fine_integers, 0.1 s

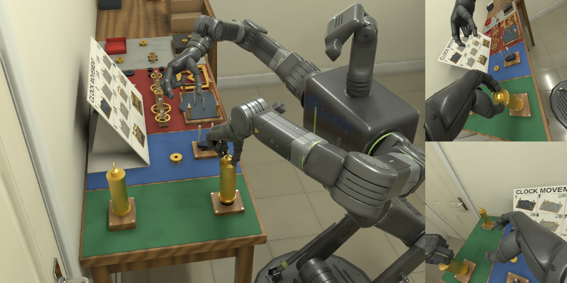R 414 -262 263, 15 75 -64, 98 -19 0, 62, tips 15 8 125, 24 85 126, 7 85 125, -10 40 66, -21 39 59. L 375 -45 177, 0 1 -100, -18 98 1, 31, tips 15 -24 124, 24 -69 126, 7 -69 125, -10 -40 65, -21 -39 58. Base. Camera 795 825 969, -31 -73 -61, -92 40 0
41400,-26228,26276,-18886,-15510,-8791,6222,1463,790,12469,2355,8515,12557,677,8509,12549,-978,4007,6571,-2111,3874,5915,37543,-4465,17735,2859,-31263,-87,3066,1494,-2362,12444,2350,-6923,12558,657,-6933,12538,-977,-4005,6469,-2145,-3899,5794,0,0,0

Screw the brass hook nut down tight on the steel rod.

41387,-26248,26290,-18892,-15506,-8794,6232,1469,789,12470,2352,8535,12557,673,8528,12551,-989,4009,6493,-2081,3879,5922,37447,-4408,17751,9424,-29933,-96,3056,1553,-2316,12361,2347,-6917,12559,662,-6951,12544,-981,-3998,6520,-2129,-3934,5924,5,8,1
